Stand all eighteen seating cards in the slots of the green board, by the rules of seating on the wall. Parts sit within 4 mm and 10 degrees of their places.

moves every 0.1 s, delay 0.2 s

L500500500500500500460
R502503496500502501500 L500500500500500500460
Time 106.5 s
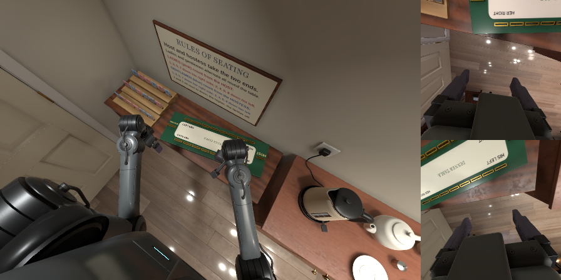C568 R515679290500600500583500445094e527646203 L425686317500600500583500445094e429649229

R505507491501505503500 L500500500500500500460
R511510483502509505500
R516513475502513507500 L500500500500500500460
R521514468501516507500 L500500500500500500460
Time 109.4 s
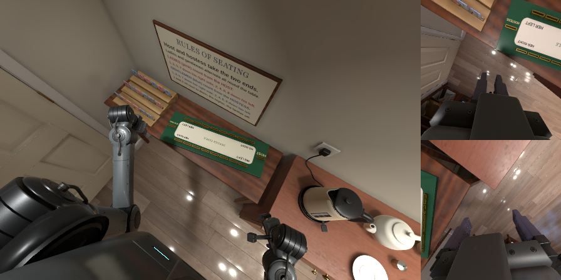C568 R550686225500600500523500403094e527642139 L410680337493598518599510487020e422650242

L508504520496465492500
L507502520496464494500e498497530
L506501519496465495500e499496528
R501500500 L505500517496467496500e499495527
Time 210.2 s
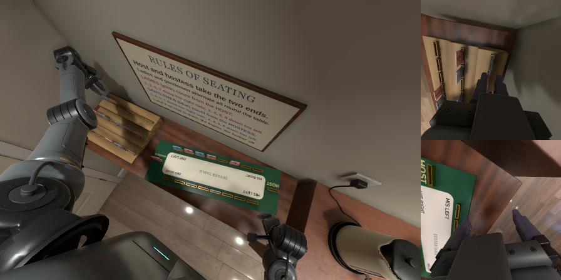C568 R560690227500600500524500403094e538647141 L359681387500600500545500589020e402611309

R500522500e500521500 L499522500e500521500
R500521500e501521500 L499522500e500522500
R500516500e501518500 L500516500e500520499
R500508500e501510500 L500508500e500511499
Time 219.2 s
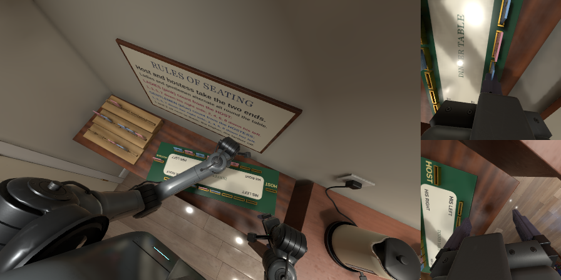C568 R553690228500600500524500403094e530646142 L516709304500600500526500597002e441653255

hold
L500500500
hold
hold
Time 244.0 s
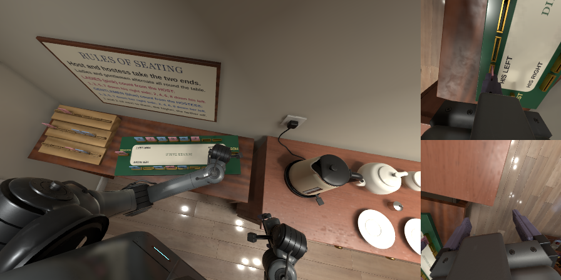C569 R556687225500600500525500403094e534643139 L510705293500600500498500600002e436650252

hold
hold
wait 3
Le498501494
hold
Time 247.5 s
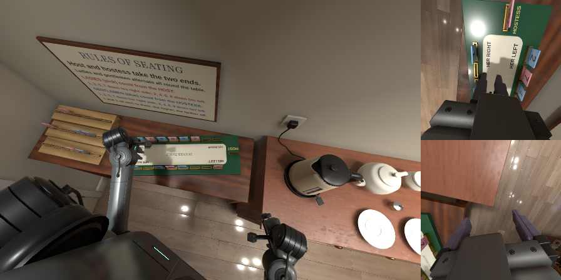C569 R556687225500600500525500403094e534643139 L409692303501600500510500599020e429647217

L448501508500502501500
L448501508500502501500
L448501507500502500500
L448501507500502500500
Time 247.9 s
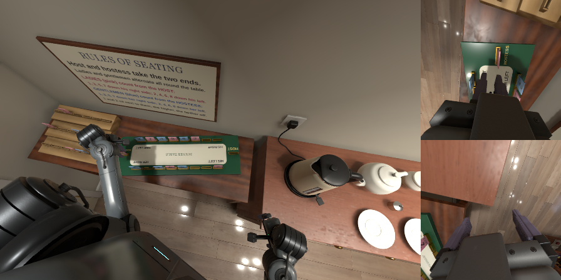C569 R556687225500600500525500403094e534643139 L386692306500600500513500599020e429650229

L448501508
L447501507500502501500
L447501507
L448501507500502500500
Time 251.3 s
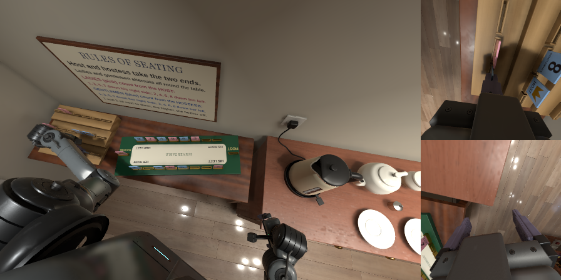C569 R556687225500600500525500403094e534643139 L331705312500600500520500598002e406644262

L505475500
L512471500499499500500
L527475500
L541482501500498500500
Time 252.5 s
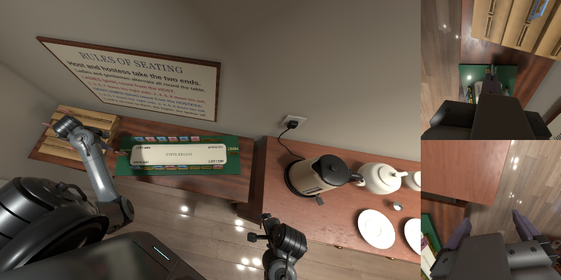C569 R556687225500600500525500403094e534643139 L378687311499600500514500599002e423650236

L553500496500498499500
L553501495500498499500
L553501494500498500500
L553500494500498500500
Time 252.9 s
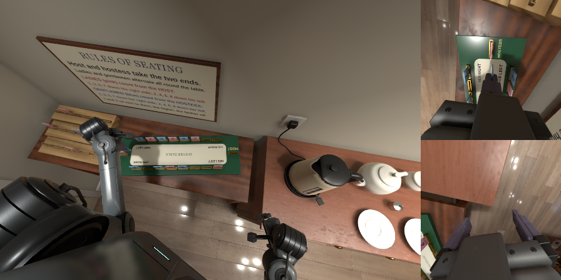C569 R556687225500600500525500403094e534643139 L401687310500600500510500599002e425649225

L552500494500498499500
L552500494500498499500
L552501493500498500500
L552501492500498500500
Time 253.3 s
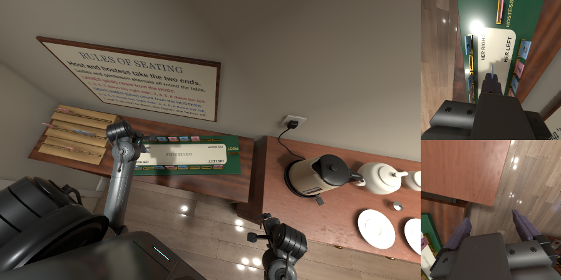C569 R556687225500600500525500403094e534643139 L425687307500600500507500600002e420647219

L552501491500498499500
L553501492500498499500e493501511
L553501491500498499500
L552502491500498500500
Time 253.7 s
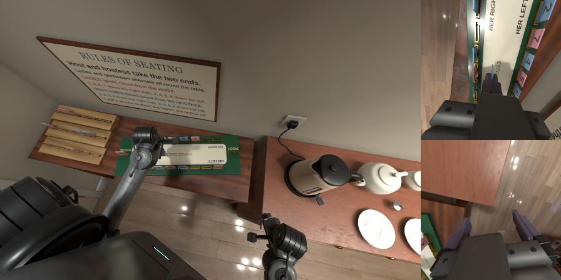C569 R556687225500600500525500403094e534643139 L448688303500600500504500600002e414646222

L551504490500498500500
L552505490500498499500
L552507490500498499500
L551509489500498500500
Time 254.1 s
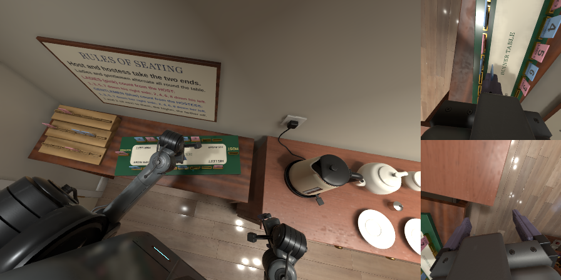C569 R556687225500600500525500403094e534643139 L471689298500600500501500600002e413648232

L546513490500498500500
L539517491
L526518494
L513515497
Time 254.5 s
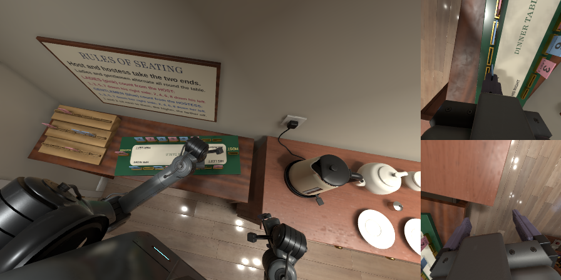C569 R556687225500600500525500403094e534643139 L492695294500600500498500600002e420650241

L504509499
L500503500
hold
hold
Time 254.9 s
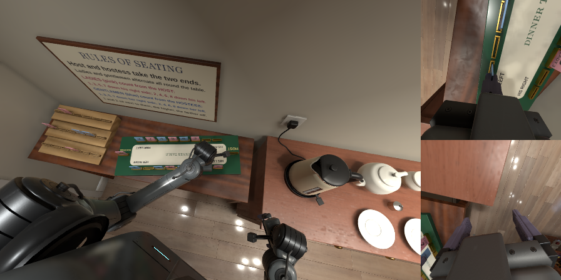C569 R556687225500600500525500403094e534643139 L495699293500600500498500600002e423650241

L500500500500499500500
L500502500
L499504500
L499505500
L500506500
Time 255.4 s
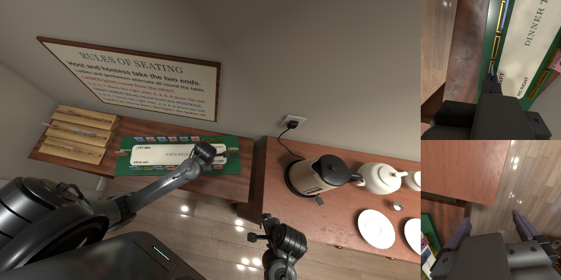C569 R556687225500600500525500403094e534643139 L495700293500600500497500600002e423650240

L500506500
L500505500
L500504500
L500505500
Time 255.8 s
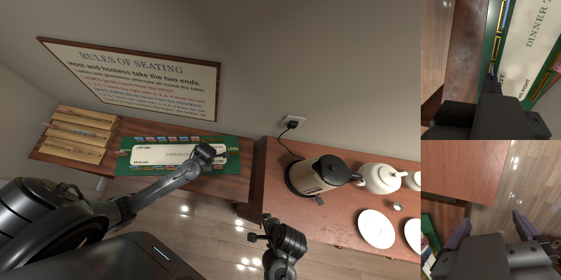C569 R556687225500600500525500403094e534643139 L495702293500600500497500600002e423650240

L500505501
L500505500
L500503500
L500502500500500500518
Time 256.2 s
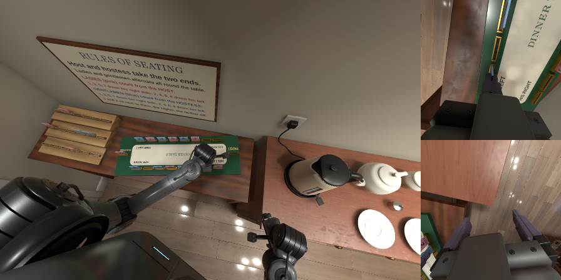C569 R556687225500600500525500403094e534643139 L495704293500600500497500600002e424650239

hold
hold
hold
hold
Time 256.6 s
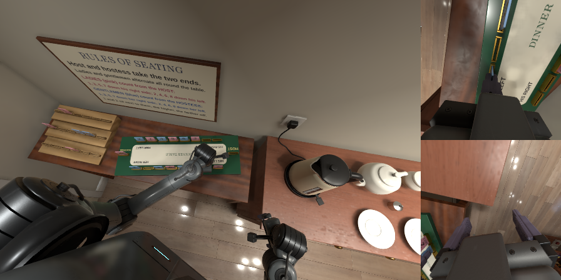C569 R556687225500600500525500403094e534643139 L495705293500600500497500600002e424650239

hold
hold
hold
hold
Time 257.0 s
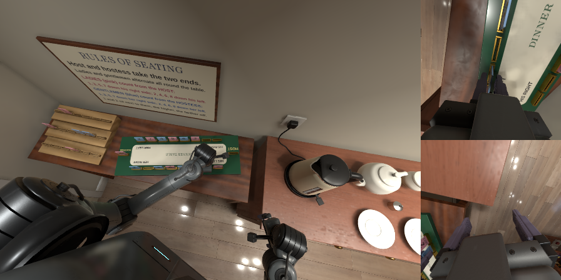C569 R556687225500600500525500403094e534643139 L495705293500600500497500600020e424650239

hold
hold
L500491500
L499481500
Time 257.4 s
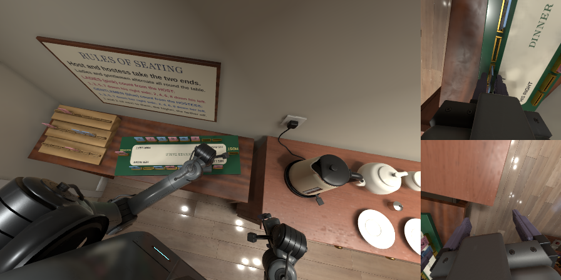C569 R556687225500600500525500403094e534643139 L495705293500600500497500600020e424650239

L494472502
L486467504500501500500
L471471508
L457480512500502500500e482497484
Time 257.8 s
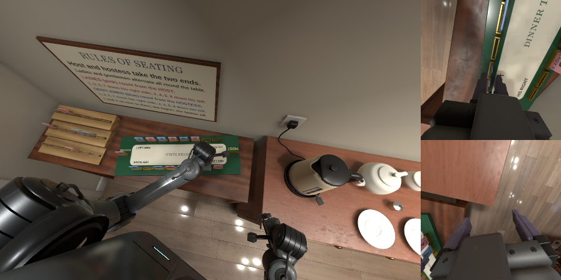C569 R556687225500600500525500403094e534643139 L493696294500600500497500600020e420650242

L449488514
L447493514500502500500
L447496515500503501500
L446499515
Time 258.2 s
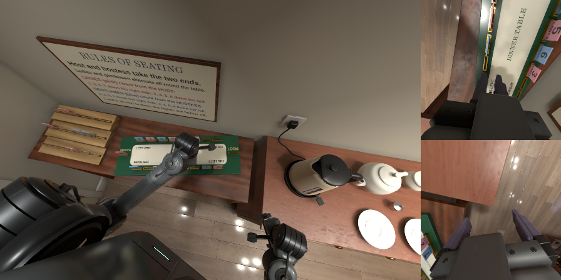C569 R556687225500600500525500403094e534643139 L474687299501600500500500600020e413648232

L446501515500502500500
L446501515500502500500
L447501515500502501500
L446501515500502501500
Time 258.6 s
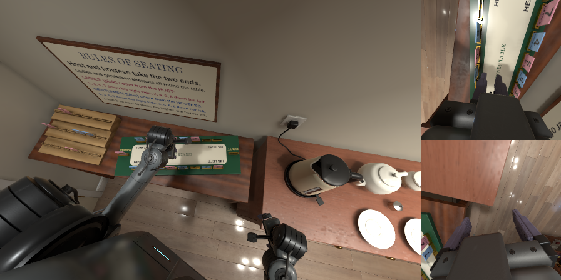C569 R556686225500600500525500403094e534643139 L450687305501600500504500600020e415647223

L446502515500502501500
L447502515500503501500
L447501516
L447501516500502500500
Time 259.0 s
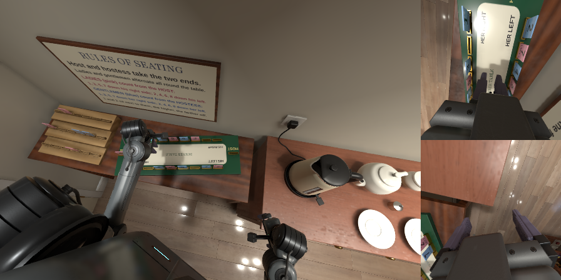C569 R556686225500600500525500403094e534643139 L426687311500600500507500600020e421648224

L446501516500502500500
L446501516500502501500
L446501516501502501500
L447501516501502501500
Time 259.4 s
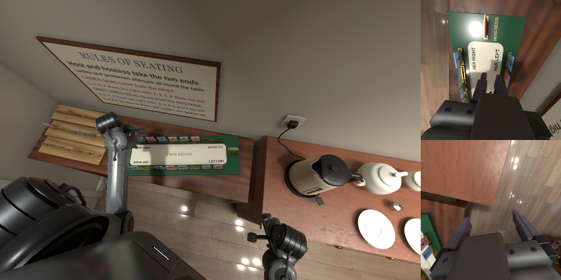C569 R556686225500600500525500403094e534643139 L403687317501600500510500599020e423650234

L447501516500502501500
L446501516500503500500
L446500516
L447500516500502501500
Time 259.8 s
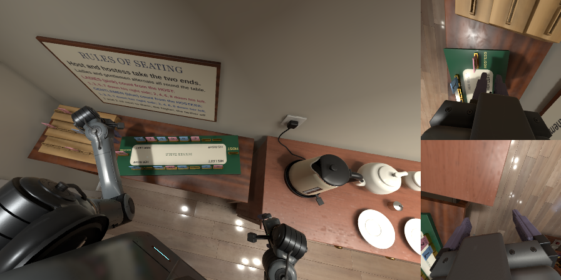C569 R556686225500600500525500403094e534643139 L379687323500600500513500599020e419649248

L447501516500502501500
L447501515500502501500
L449500514500502501500
L454500513500502500500
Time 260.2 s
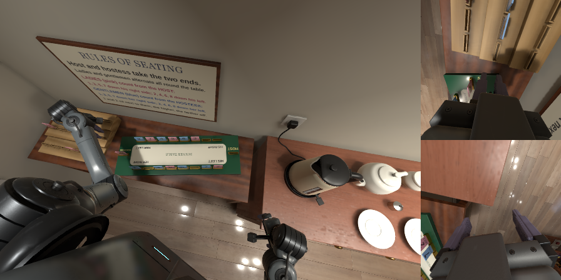C569 R556686225500600500525500403094e534643139 L355688330501600500517500599020e409645263

L466500510
L478500507501501501500
L490501503
L497501501
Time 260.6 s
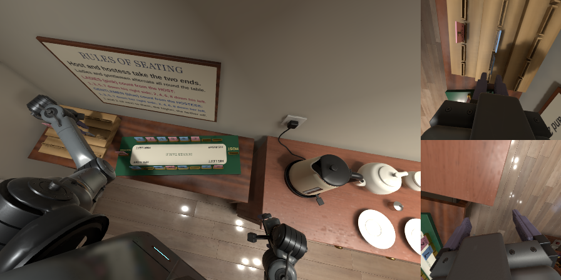C569 R556687225500600500525500403094e534643139 L337688334501600500519500598020e401638272

hold
hold
L500510500
L500520500
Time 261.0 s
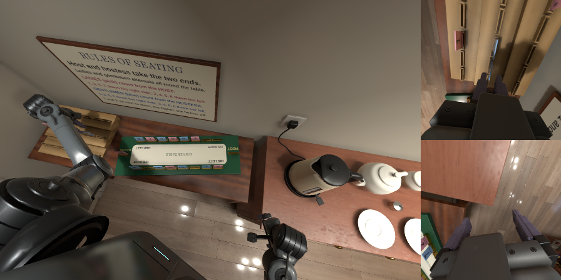C569 R556686225500600500525500403094e534643139 L336688335500600501519499598020e400638272

L501523500
L500522500
L500517500
L500510500
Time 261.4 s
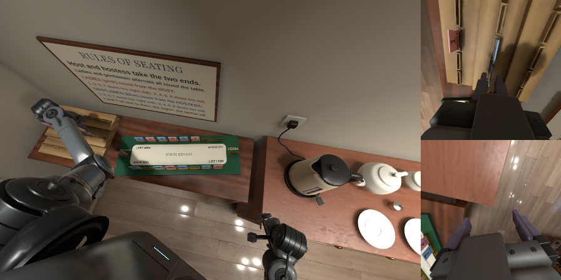C569 R556686225500600500525500403094e534643139 L336697335500600500519500598020e401638273

L500504500
hold
L500500500
L500500500500500500480
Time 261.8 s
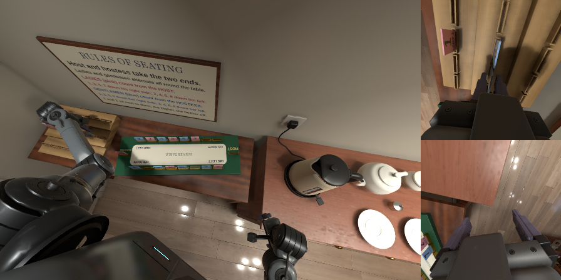C569 R556686225500600500525500403094e534643139 L336700335500600500519500598020e401638274

hold
hold
hold
hold
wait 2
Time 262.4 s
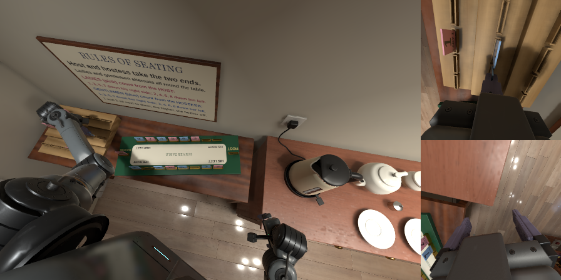C569 R556686225500600500525500403094e534643139 L336700335500600500519500598002e401638274

hold
L500491500
L501481500
L506474500
L513472498
L528477496499499500500
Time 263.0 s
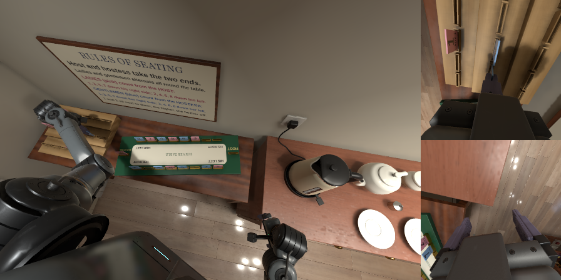C569 R556686225500600500525500403094e534643139 L336694335500600501519499598002e402638272

L543484494
L552491493499498499500
L554496493500498499500
L554498494500498499500
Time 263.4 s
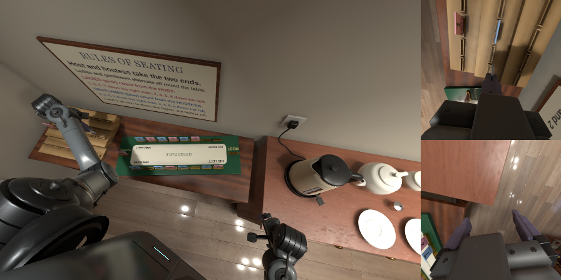C569 R556686225500600500525500403094e534643139 L350685333499600500518500598002e408644263

L555500493
L555502493500498500500
L555503493500498500500
L554503494500498499500e515504479
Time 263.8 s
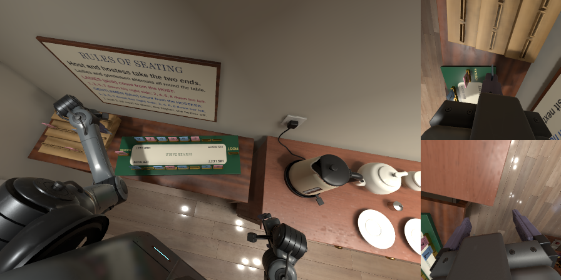C569 R556686225500600500525500403094e534643139 L374684331500600500515500599002e416648252

L554504494500498499500e513503480
L554504494e508502481
L554504493500499500500
L553504493500498500500
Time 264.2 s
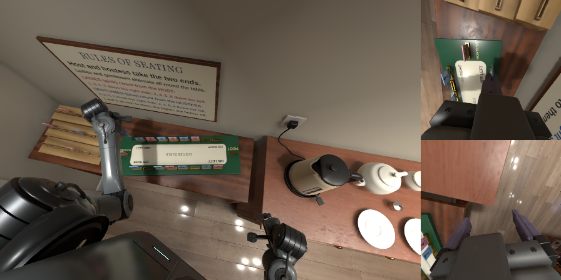C569 R556687225500600500525500403094e534643139 L399686328500600500512500599002e421650243

L553504494500498499500
L554504494500498499500
L554504493
L553504493500498500500
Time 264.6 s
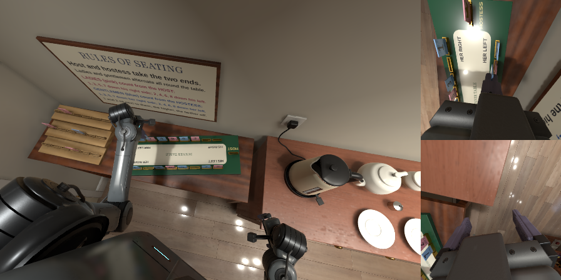C569 R556687225500600500525500403094e534643139 L422687326500600500510500600002e421650238

L554504494500498499500
L554504495500498499500
L554503494
L553503494500499500500
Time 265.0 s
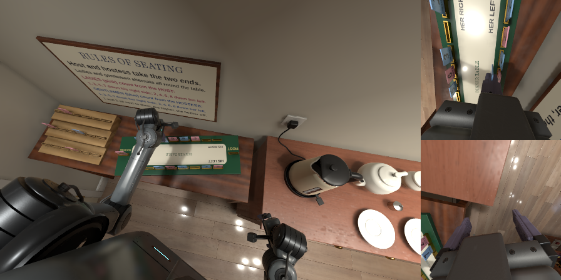C569 R556687225500600500525500403094e534643139 L446689323500600500507500600002e420650240

L553504494500498500500
L554504494500498499500
L554503493500498499500
L554504493
